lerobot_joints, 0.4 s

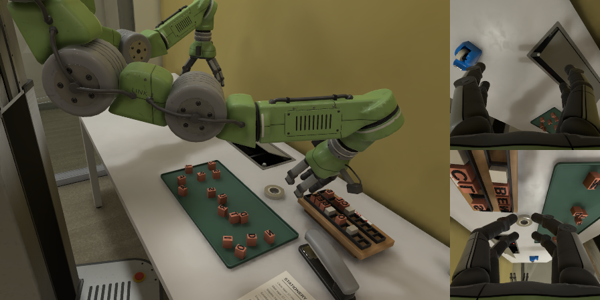R joints 9 19 45 32 79 -138 -151, 564 -166 90, -16 45 -88, -94 -34 0, 22, tips 18 -20 146, 18 18 147, -18 19 147, -18 -19 147. L joints 34 -20 81 56 112 158 -133, 409 421 162, 0 0 -100, 86 -50 0, 126, tips 18 74 147, 18 -74 147, -18 -74 147, -18 74 147. Torso joints 684. Base. Camera 233 -717 504, 21 85 -48, 98 -21 6
{"right_j1.pos": 8.8, "right_j2.pos": 18.6, "right_j3.pos": 45.2, "right_j4.pos": 32.0, "right_j5.pos": 78.8, "right_j6.pos": -138.5, "right_j7.pos": -150.5, "right_grip.pos": 17, "right_thumb_x.pos": 18.3, "right_thumb_y.pos": -19.6, "right_thumb_z.pos": 146.1, "right_index_x.pos": 18.4, "right_index_y.pos": 18.4, "right_index_z.pos": 147.2, "right_middle_x.pos": -18.4, "right_middle_y.pos": 19.4, "right_middle_z.pos": 146.9, "right_ring_x.pos": -18.4, "right_ring_y.pos": -19.5, "right_ring_z.pos": 146.7, "left_j1.pos": 34.4, "left_j2.pos": -20.2, "left_j3.pos": 80.9, "left_j4.pos": 55.6, "left_j5.pos": 111.7, "left_j6.pos": 157.5, "left_j7.pos": -132.8, "left_grip.pos": 100, "left_thumb_x.pos": 18.4, "left_thumb_y.pos": 74.0, "left_thumb_z.pos": 146.6, "left_index_x.pos": 18.4, "left_index_y.pos": -74.1, "left_index_z.pos": 146.5, "left_middle_x.pos": -18.4, "left_middle_y.pos": -74.1, "left_middle_z.pos": 146.5, "left_ring_x.pos": -18.4, "left_ring_y.pos": 74.1, "left_ring_z.pos": 146.5, "t1.pos": 683.7, "forward.pos": 0.0, "left.pos": 0.0, "turn_left.pos": 0.0}

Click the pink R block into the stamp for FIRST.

{"right_j1.pos": 7.6, "right_j2.pos": -8.8, "right_j3.pos": 68.4, "right_j4.pos": 37.4, "right_j5.pos": 94.8, "right_j6.pos": -158.2, "right_j7.pos": -145.2, "right_grip.pos": 18, "right_thumb_x.pos": 18.3, "right_thumb_y.pos": -19.3, "right_thumb_z.pos": 146.4, "right_index_x.pos": 18.4, "right_index_y.pos": 18.7, "right_index_z.pos": 147.3, "right_middle_x.pos": -18.4, "right_middle_y.pos": 19.2, "right_middle_z.pos": 146.7, "right_ring_x.pos": -18.4, "right_ring_y.pos": -19.2, "right_ring_z.pos": 146.9, "left_j1.pos": 34.3, "left_j2.pos": -19.9, "left_j3.pos": 79.9, "left_j4.pos": 56.2, "left_j5.pos": 112.2, "left_j6.pos": 157.0, "left_j7.pos": -132.3, "left_grip.pos": 100, "left_thumb_x.pos": 18.4, "left_thumb_y.pos": 74.0, "left_thumb_z.pos": 146.6, "left_index_x.pos": 18.4, "left_index_y.pos": -74.1, "left_index_z.pos": 146.5, "left_middle_x.pos": -18.4, "left_middle_y.pos": -74.1, "left_middle_z.pos": 146.5, "left_ring_x.pos": -18.4, "left_ring_y.pos": 74.1, "left_ring_z.pos": 146.5, "t1.pos": 686.8, "forward.pos": 0.0, "left.pos": 0.0, "turn_left.pos": 0.0}
